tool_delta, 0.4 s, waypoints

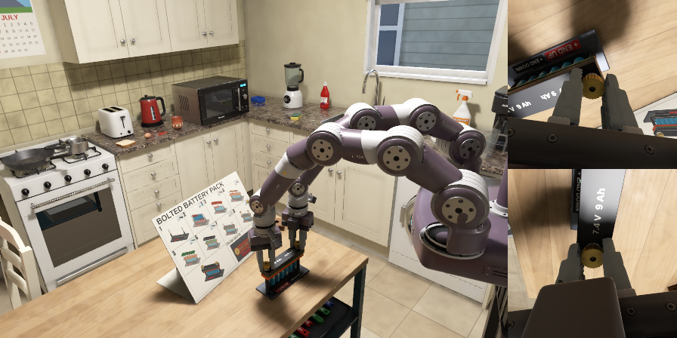R 110 721 1012, 1 100 0, -87 1 49, 25. L 0 720 908, 1 100 0, -98 0 -18, 25. Base. Camera 831, -2 40 92, 100 5 0

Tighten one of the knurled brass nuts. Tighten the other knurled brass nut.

R500500499501500598494 L500500500500500598494 B500500500
